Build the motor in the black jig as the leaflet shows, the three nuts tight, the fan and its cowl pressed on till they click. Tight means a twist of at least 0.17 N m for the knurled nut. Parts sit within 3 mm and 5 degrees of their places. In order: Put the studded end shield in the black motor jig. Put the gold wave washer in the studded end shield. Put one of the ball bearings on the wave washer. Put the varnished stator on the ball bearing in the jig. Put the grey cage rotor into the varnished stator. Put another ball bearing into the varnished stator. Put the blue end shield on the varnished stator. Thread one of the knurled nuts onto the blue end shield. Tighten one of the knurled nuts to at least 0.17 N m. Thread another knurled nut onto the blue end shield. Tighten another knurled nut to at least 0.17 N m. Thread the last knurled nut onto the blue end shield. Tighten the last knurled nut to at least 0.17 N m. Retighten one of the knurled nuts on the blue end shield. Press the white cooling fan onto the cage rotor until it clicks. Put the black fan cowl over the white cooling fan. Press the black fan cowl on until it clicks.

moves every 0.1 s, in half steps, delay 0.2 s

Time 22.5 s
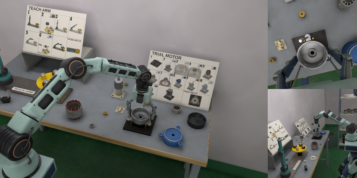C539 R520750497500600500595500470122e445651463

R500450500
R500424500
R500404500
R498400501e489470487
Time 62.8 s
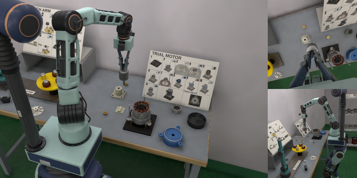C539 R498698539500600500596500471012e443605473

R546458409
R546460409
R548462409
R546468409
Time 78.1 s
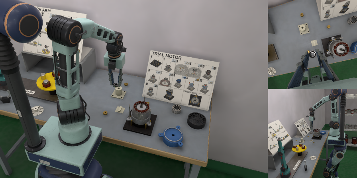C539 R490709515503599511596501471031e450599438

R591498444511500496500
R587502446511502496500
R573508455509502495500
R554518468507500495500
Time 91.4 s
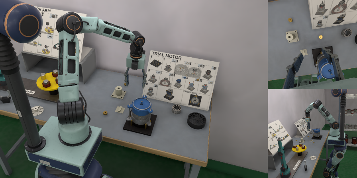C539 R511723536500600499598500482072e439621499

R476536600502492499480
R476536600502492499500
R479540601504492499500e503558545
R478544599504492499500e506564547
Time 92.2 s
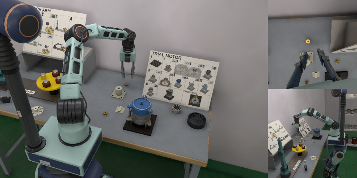C539 R500743580500600498600500495041e442646520

R500538511e503520509
R503522501502498499500
hold
R500502500
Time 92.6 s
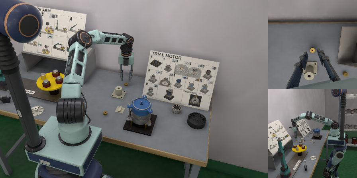C539 R498752584500600500600500496041e444653523

hold
hold
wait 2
R500514500
R499526498
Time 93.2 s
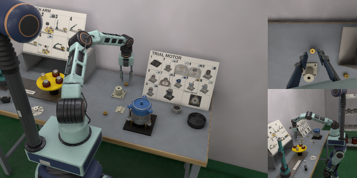C539 R499752584500600500600500497041e443653523

R499530498
R500526500
R500522500
R500518500
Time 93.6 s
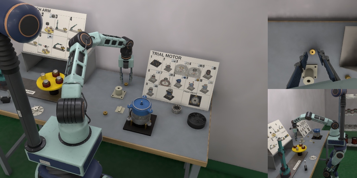C539 R498757584500600500600500497041e444655524

R500510500
hold
hold
R502500499500500500472
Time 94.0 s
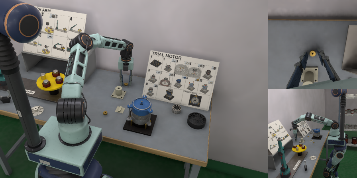C539 R498761584500600500600500497041e444656524

hold
R500500500
hold
hold
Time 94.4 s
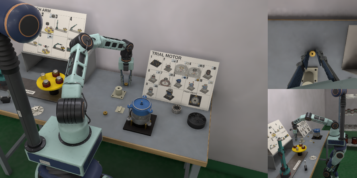C539 R498761584500600500600500497024e444656524

hold
hold
hold
R501478496500494500500
R502454487500486500500
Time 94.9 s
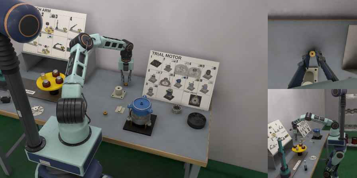C539 R498760584500600500600500498024e444656524

R501436466500476500500
R501430444500466500500e483430466
R502430429498462501500
R504438422496462501500
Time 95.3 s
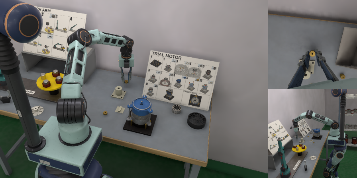C539 R499748577500600501599500515024e442644518

R505444418498462501500
R504446416497462499500
R503448414497462499500
R503450414496462501500e497442437
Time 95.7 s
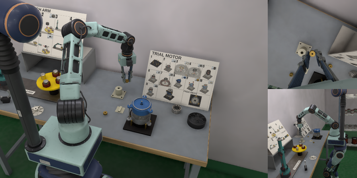C539 R500735560500600501591499542024e441627506

R505450413496462501500
R504450411498462501500
R504450411498462501500
R504452411498462501500
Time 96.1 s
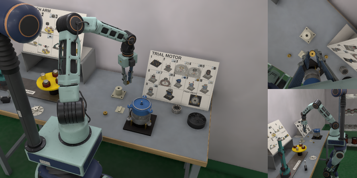C539 R501723539500600501573499568024e441614490

R505452413497462499500
R505452413497462499500e508460408
R505452413498462501500
R504454411496462501500
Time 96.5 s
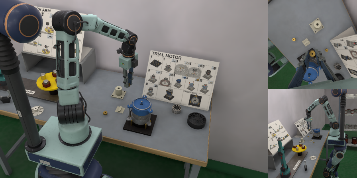C539 R502713520500600501551499586024e443604470

R505460407496462501500
R505468407498462501500
R504482422498468501500
R504500439498476501500
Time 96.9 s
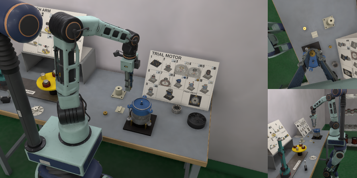C539 R504705501500600501525499597024e449599444

R502520463497482499500
R502532482497488499500
R501524496
R500512500
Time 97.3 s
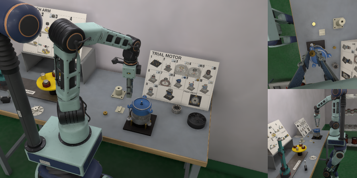C539 R504709493500600500513500599024e451599436

R499504498
hold
hold
hold
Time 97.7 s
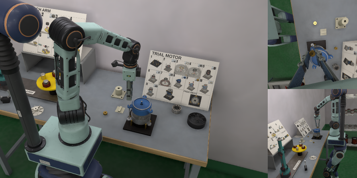C539 R504710493500600500513500599024e450599437

hold
R502506499
R504514499
R502522499
R500526500
R500528500
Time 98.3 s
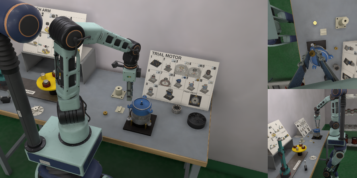C539 R505713493500600500513500599024e450599441

R502530499
R501526497
R500520500
R500516500
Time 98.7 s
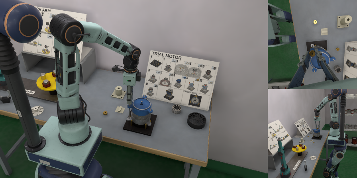C539 R505719493500600499513501599024e448599448

R500516500
hold
hold
hold
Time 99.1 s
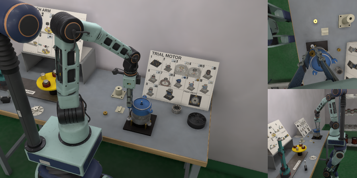C539 R504722493500600499513501599024e448600452

R502500499500546500500
R502500499502592499500e492502507
R502500499500610500500
R502500499500614500500
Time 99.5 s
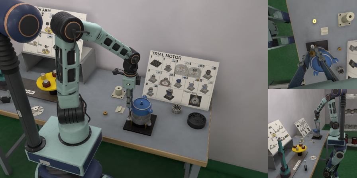C539 R504722493500600500544500590024e447600453

R502500499500612500500
R502500499500610500500
R502500499500612500500e478506529
R502500499500612500500
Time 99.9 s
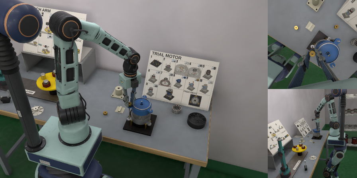C539 R504722493500600500596500526024e445600456

R502500499500614500500
R502500499500610500500e457520569
R502500499498610501500
R502498499498612501500
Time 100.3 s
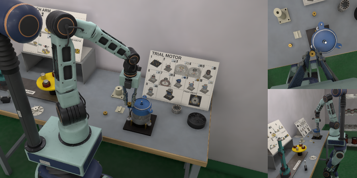C539 R504723493500600501584501447024e437603466

R502498499500610500500
R502498499499612498500e457546581
R502498499499612498500
R502498499500610500500
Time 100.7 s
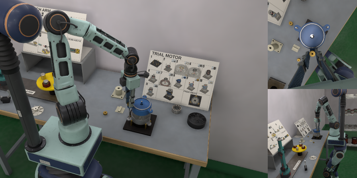C539 R504723493500600501526501404024e428611483

R502498499500612500500
R502498499500612500500e474564571
R502498499499612498500
R502498499499610498500
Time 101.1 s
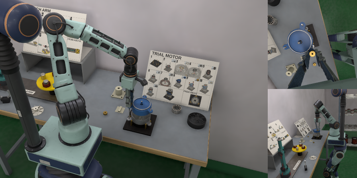C539 R504723493499600501446500416024e423622498

R502496499500610500500
R502496499500612500500
R502496499500612500500e497568550
R502496499500612500500
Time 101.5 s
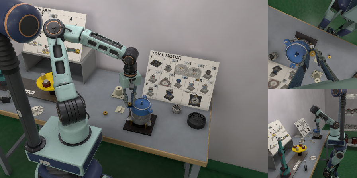C539 R504723493500600500400500494024e420635509

R503496501500612500500
R503496501500610500500
R503496501500610500500e506562534
R503496501500612500500
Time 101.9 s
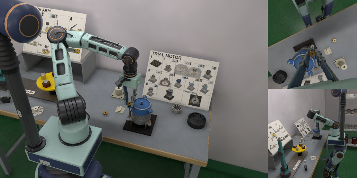C539 R504723493500600500422499562024e421649518

R502496499500612500500
R502496499500604500500e508552523
R503496501499566498500
hold
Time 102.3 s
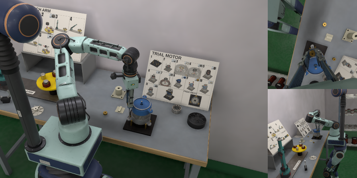C539 R504723493499600500493500600024e423661524

hold
hold
R502496499500500500510
hold
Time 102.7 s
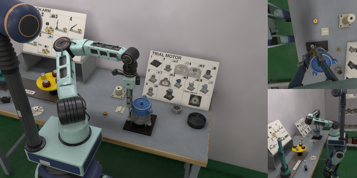C539 R504723493500600500513500599024e423663524

hold
hold
R500500500500474500500
R500500500500430500500e492470488
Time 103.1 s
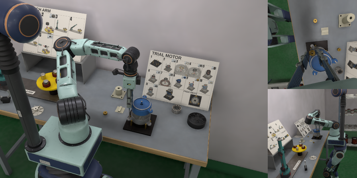C539 R505723493500600500513500599034e423662524

R498500501500398500500
R500500500499388498500
R500500500499390498500e488446472
R500500500498390501500
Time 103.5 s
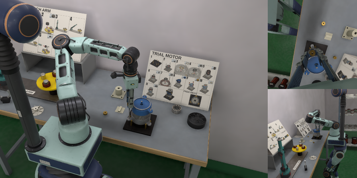C539 R505723493500600500450500587034e421653520

R500500500498388501500
R500500500499388498500e493442462
R500498500499388498500
R500500500500388500500
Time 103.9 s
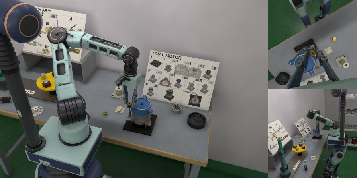C539 R505723493499600500405500531034e420640513

R500500500500388500500e505440454
R499500498499390498500
R500498500499388498500
R500500500498390501500
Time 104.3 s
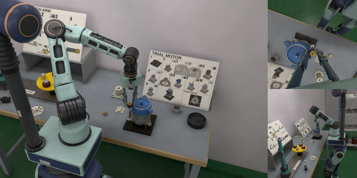C539 R505723493500600500413500450034e421627502

R500500500498390501500e519448440
R500500500500390500500
R500500500500388500500
R500500500500388500500e530454430
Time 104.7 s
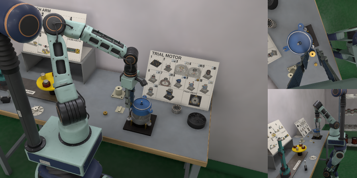C539 R504723493500600500490500401034e426615489

R500500500499390498500
R498500501499388498500
R500500500500390500500
R502500499500392500500e542474434
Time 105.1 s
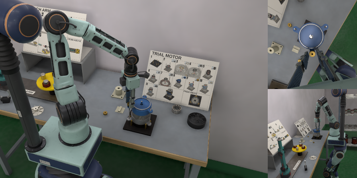C539 R504723493500600500568500427034e433605472

R502498499500390500500
R498500501500390500500
R500500500500388500500
R500500500499390498500e518496474
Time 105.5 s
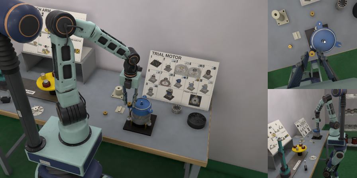C539 R505722493500600500600500490034e443601458

R501498502499390498500
R498500501500388500500
R500500500500390500500
R500500500500388500500
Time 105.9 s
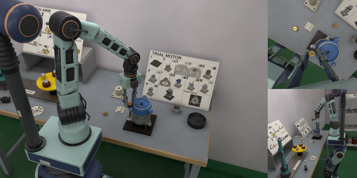C539 R504722493500600500574500567034e446600453

R500500500500414500500
R500500500500458500500
hold
R500500500
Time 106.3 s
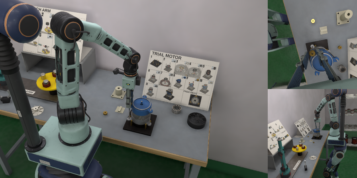C539 R504722493500600500513500599034e448600452

R500500500500502500480
hold
hold
hold
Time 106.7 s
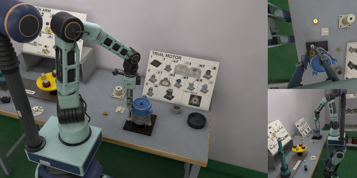C539 R504722493500600500513500599028e448600452

hold
hold
R500500500500508500500
R500500500500546500500
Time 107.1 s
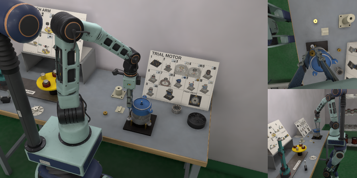C539 R504722493500600500513500599024e448600452

R500500500500588500500
R500500500500608500500e491502512
R500500500500610500500
R500500500500610500500
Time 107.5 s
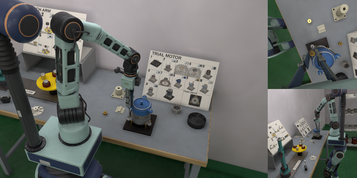C539 R504722493500600500563500578024e447600453

R500500500500614500500e483504525
R500500500500612500500
R500500500500610500500
R502500499500610500500e463514558
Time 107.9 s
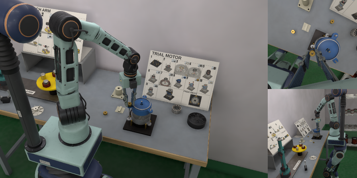C539 R504722493500600500600500505024e443600457

R502500499500612500500
R502500499500612500500
R502500499500610500500e456534579
R502500499500612500500
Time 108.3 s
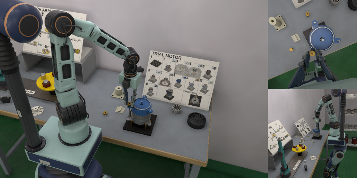C539 R504722493500600500578500438024e435604470

R502500499500614500500
R502500499500612500500
R502500499500612500500
R504498499500610500500e472560576
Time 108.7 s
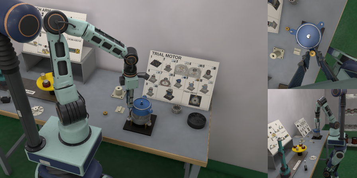C539 R504723493500600501505501400024e426613486

R504498499500612500500
R502498499500614500500
R502498499500612500500
R502498499498612501500
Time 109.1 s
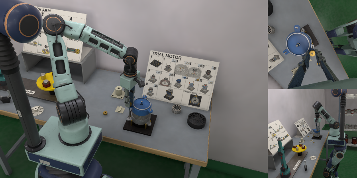C539 R504723493500600501423500436024e422625501

R502498499498612501500e492568556
R502498499500610500500
R502498499500612500500
R502498499500612500500
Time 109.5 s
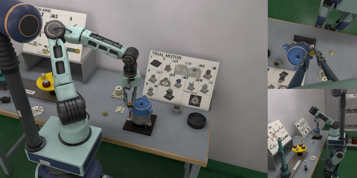C539 R504723493500600500400500505024e420639512

R502498499500612500500e505566538
R502498499500610500500
R502498499500610500500
R502498499500612500500e511556526
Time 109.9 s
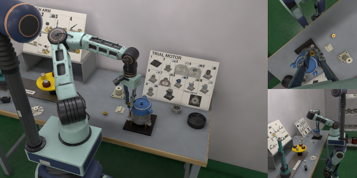C539 R504723493500600500437500577024e421652520

R502498499500604500500
R502498499500566500500
R502498499500524500500
hold
